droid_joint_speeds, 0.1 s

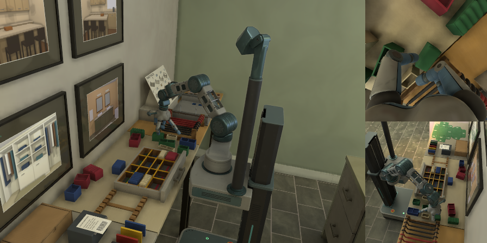R joints 86 -60 39 86 1 48 64, 500 -375 858, 9 -6 -99, -1 -100 6, 55, tips 0 -37 157, -18 0 125, 0 37 157, -127 0 135. Torso joints 562. Base. Camera -83 1344 1749, 22 -88 -41, -96 -28 7

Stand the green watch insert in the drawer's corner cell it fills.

[0.00, 0.00, 0.02, 0.00, 0.00, -0.02, 0.00, 0.66, 0.000, 0.000, 0.000, 0.000, 0.000, 0.000, 0.000, 0.000, 0.000, 0.000, 0.000, 0.000, 0.000, 0.000, 0.000, 0.00]
